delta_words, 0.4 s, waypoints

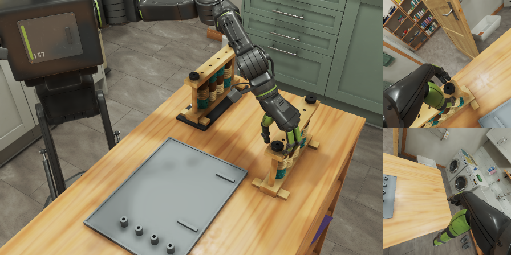R -440 597 609, 0 100 0, 34 0 -94, 96, tips 15 -12 123, 21 106 124, 4 106 125, -13 107 122, -28 104 102. L 208 756 788, 0 100 0, -77 0 64, 43, tips 15 -18 124, 24 -76 125, 6 -76 125, -10 -40 62, -21 -39 56. Base. Camera 938, -1 66 75, 100 2 0

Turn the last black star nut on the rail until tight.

R right 0 L right 2 up 1 ccw 46t500500500i500499500m500500500r500500503l501500503 B500500500
